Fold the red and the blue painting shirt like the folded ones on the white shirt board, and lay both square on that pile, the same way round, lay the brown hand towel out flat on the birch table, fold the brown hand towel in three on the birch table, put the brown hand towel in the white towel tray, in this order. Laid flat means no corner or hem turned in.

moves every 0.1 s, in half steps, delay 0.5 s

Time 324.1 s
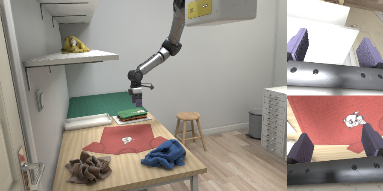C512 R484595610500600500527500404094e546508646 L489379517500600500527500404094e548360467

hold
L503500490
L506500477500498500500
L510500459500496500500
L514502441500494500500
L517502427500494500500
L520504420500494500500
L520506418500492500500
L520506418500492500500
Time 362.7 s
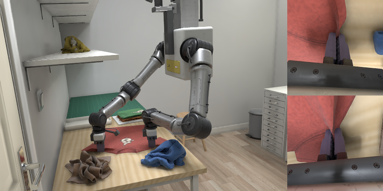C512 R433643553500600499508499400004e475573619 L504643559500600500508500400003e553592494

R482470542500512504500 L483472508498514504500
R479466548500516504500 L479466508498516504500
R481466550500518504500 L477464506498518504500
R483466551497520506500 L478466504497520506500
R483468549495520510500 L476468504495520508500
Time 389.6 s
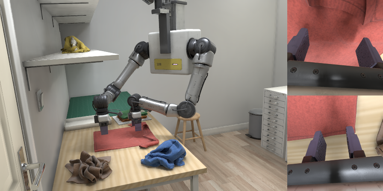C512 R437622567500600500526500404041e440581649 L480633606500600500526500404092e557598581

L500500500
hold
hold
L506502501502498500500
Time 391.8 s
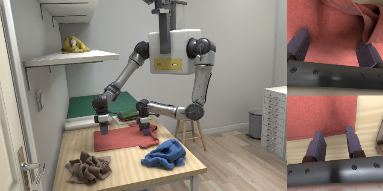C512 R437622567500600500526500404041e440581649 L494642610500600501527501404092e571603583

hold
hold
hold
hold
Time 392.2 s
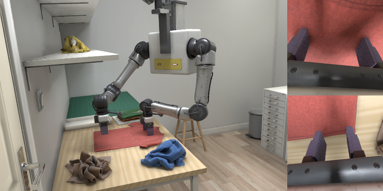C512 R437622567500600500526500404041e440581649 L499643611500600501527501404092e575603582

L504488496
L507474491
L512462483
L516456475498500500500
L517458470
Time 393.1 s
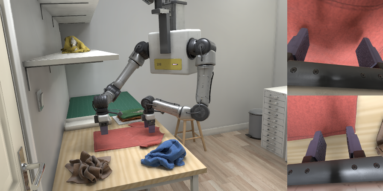C512 R437622567500600500526500404041e440581649 L502636609500600500527500404092e577603580

L522484442500500500490
L522486436
L523488432500500500496
L521492434
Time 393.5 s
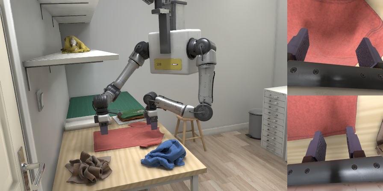C512 R437622567500600500526500404041e440581649 L506629600500600500526500404091e580602574

L518494439
L515498449
L512500463
L506500480
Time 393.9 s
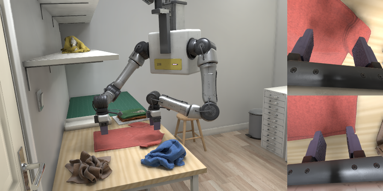C512 R437622567500600500526500404041e440581649 L511626587500600500526500404073e586600566

L501500494498500500497
hold
hold
hold
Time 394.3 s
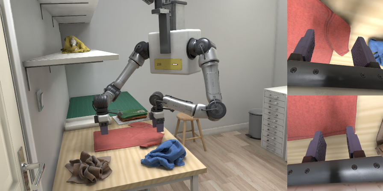C512 R437622567500600500526500404041e440581649 L514624574500600500527500404072e592596559

hold
hold
R495502491 L496502496
R490506483 L493502489500500500492
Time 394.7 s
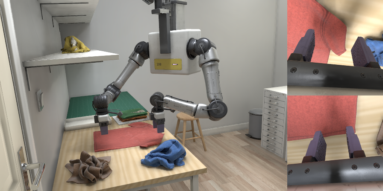C512 R437622567500600500526500404041e440581649 L515624573500600500526500404069e593595558

R483510472500502500500 L488506483
R479514466502502500497 L486510479500502500485
R479520466502502500500 L486514479
R479526466 L486518479502502500479
R481530472500502500500 L488524483502504500500
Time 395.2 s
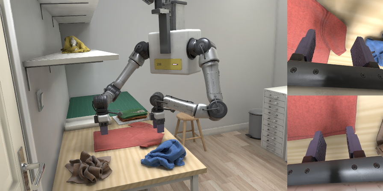C512 R437622567500600500526500404041e440581648 L514625573500600500526500404069e593595558

R484530476 L489526485500504500494
R488534483498502502500 L491528489
R493538487 L493532493
R495540491 L494536495
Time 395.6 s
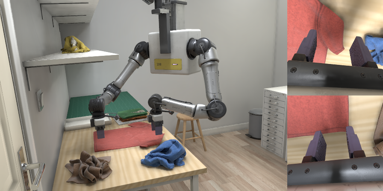C512 R432625560500600501525501403041e441579641 L512627568500600500526500403061e591595556

R497536494500500500500 L496536496
R496530496 L498530498
R498524498 L500520500
L500510500
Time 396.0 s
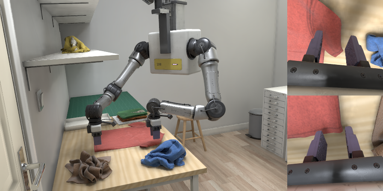C512 R429632554500600500524500403038e444577634 L509632565500600500523500403046e590594556

L500504500
R500500502
hold
hold
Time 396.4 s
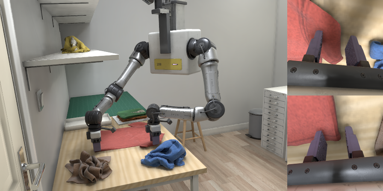C512 R428640553500600500524500403038e447577630 L508640564500600500523500403046e589595557

R500502500
R500506498 L500502500
R500508498 L500504500
R500506500
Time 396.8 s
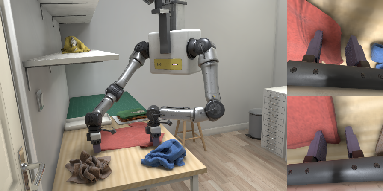C512 R428642553500600500524500403038e447577630 L508641564500600500523500403046e590595558

R500506500 L500502500
R500506500500500500495 L500504500500500500495
R500506504 L500504502
R501506506500500500491 L499502506500500500489
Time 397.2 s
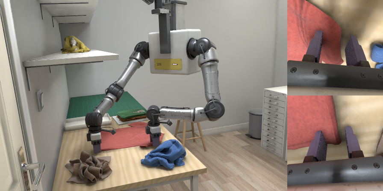C512 R428643553500600500524500403038e448577630 L508642564500600500523500403046e590595558

R499506506 L497500508
R499506508500500498488 L499500508500500500486
R501506506 L500500504
R501506506500500500495 L500502504500500498494
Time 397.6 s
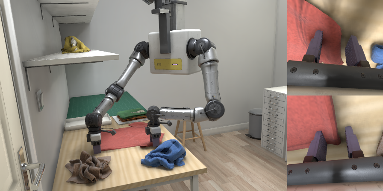C512 R427643553500600500523501403038e448577629 L508642564500600500523500403046e590595558

R499506508 L499502506
R499506508500500500495 L499502506500500500494
R499508508 L499502506
R501508506498500500496 L499502506500500500494
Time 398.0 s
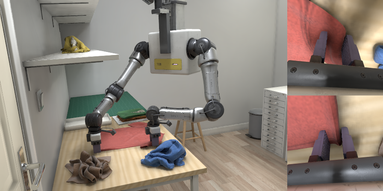C512 R427643554500600501523501403024e448577630 L508643565500600500523500403028e589596558

R499508508 L499504508
R501506508500500498497 L499504508500500500497
R501506510 L499502508
R499506508 L501502508
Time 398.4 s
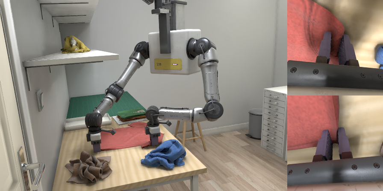C512 R427643555500600501523501403014e447578631 L507643566500600500523500403017e589596559

R499506508 L501504508
R499508510 L499504508
hold
hold
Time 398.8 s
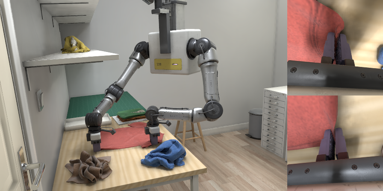C512 R427643555500600500523500403005e447578632 L507643567500600500523500403007e588596560

hold
L502506504
R499506508
hold
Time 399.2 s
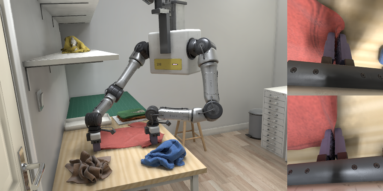C512 R426643556500600500524500403005e446579633 L507643568500600500523500403007e588597560

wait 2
R501502506498500500500 L499498506498500498500
R501496506496500500500 L499490506496500498500
R499488508494500499495 L499480508494500499500
R497480506490500497500 L499470508490500497495
R497478506488502497500 L497466512488500497500
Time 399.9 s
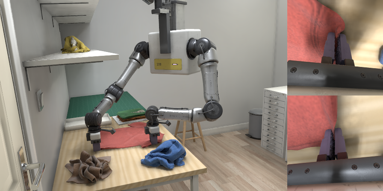C512 R426643556500600500523500403005e446579634 L507643568500600500523500403007e588597560

R497478510488502497500 L494468516488500497500
R498480516488500497500 L496470520488500497500
R496480518488498497500 L494470523488500497500
R494484520488500497500 L491474527488500497500
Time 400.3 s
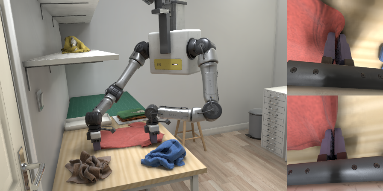C512 R426642557501600497524497403004e445580637 L507641570501600497523497403007e587597560

R494486520486500497500 L491480531488500495500
R496490522488500497500 L493484533488500495500
R494490523488500497500 L493486535488500497500
R494492523488500495500 L491488535488500497500e468496503
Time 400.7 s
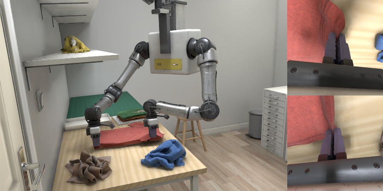C512 R426637560503599488523488403002e443582644 L506634573503599488523488404004e584597561

R493494525488500495500 L488492537490500497500e451474465
R494496523488500497500 L491496535490500497500e441462450
R494500523488500497500 L493500533488500497500e438462460
R495504526488500497500 L493504535488500495500e438466476
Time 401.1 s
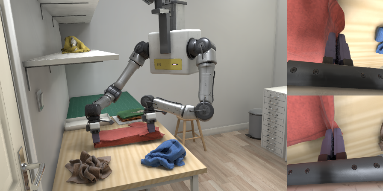C512 R425634564505598479523479405002e441584653 L504629580506598479523478405004e578598564

R495506526488500497500 L490506537490500495500e437468488
R494506523488500497500 L490510537490500497500e440472496
R494506522488500497500 L493512533488500497500e445476505
R496510522488500497500 L495516532488500495500e452484515
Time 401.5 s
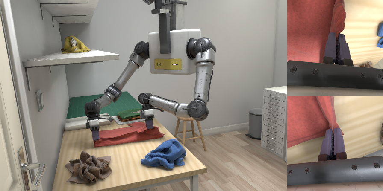C512 R423632569508595471522470407002e440585662 L502627588508595471522470407004e568593559

R494514522486500497500 L493522529488500497500e458490522
R496518518486500497500 L493526525486500497500e463494527
R497518514486500495500 L494526522486500497500e467496527
R497520510488500495500 L496528516488500497500e470494523
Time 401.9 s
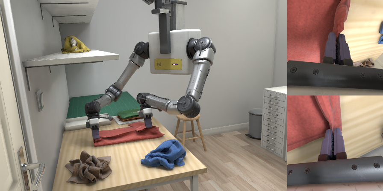C512 R422633575510592462521461410002e440587671 L500628596511592463521461410004e554586556

R497520508488500497500 L497528512488500497500e470490519
R500514504490500499500 L499524506490500497500e475490514
R500510504492500499500 L500516502494500497500e483492508
R500506500 L500508500e491496505
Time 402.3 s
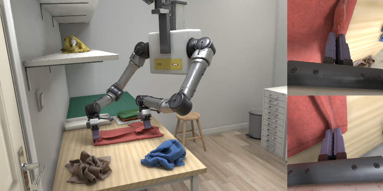C512 R421636579512588454520452415002e441588678 L499633602513588454520452415004e544584561

hold
hold
hold
R500498502500500500510 L500498502500500500510
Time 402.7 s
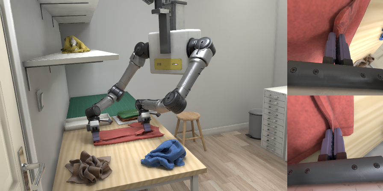C512 R421640581514583446519444419002e443589681 L498639605515583446519444419004e538582565

R500496502500500500508 L500496502500500500506e488490497
R500494502 L500496502e482484496
R498494502500500500517 L498496502498500500515e484486496
R500494502 L500494504e486488499
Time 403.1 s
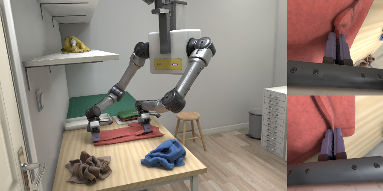C512 R421641581515582445519443420002e444589682 L498640605516582446519443420004e537581566

R500494502500500500520 L500494504500500500520e488488497
R500494502 L500494502e492492497
R500494502 L500496502
R500498502
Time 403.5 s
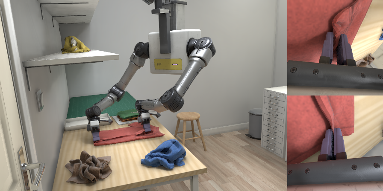C512 R421640582515582445519443420006e443589682 L498639605516582445519443420011e535580565

hold
hold
hold
R497492508 L497492508
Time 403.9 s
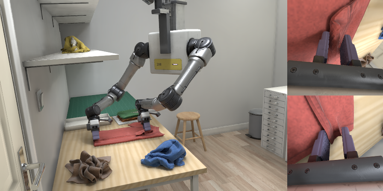C512 R421638582515582445519443420030e443589683 L498638606516582445519443420029e533577565

R494486518500500500505 L494486518500500500505e481488510
R491480531 L491480531
R488476539502500500506 L488474537502500500510
R489476547512500501500 L490476545512500503500
R489478551522500504500 L487478547522500506509
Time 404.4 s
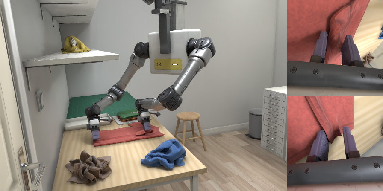C512 R421638582515582445519443420030e443589683 L498638606516582445519443420030e533577565

R487478555527500507500 L489478547527500507500
R488480557529500509507 L491478547529500509505
R492482560531500509500 L493480550529500509500
R496484560531500507500 L495482548529500509505
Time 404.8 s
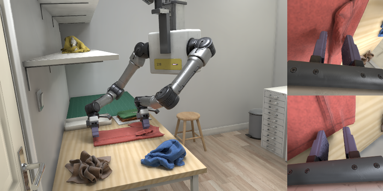C512 R419634588514583445519444420030e441587689 L496633612516583446519444420035e529576568

R498484560529500507500 L498484546529500509500
R498486560529500507500 L498486544529500509504e510508497
R501490556527500507500 L500488542527502507500
R501492550523500506500 L501490534525500507500
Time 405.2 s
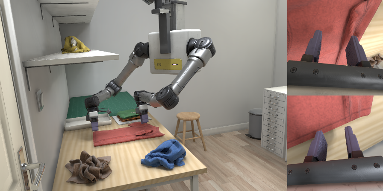C512 R416629600510592462521461410037e436581696 L494628622511592462521461410049e529577569

R502496540520498506500 L501494526520500506500
R501498528516500504500 L502498518514500503500
R501498514508500501500 L501498510
hold
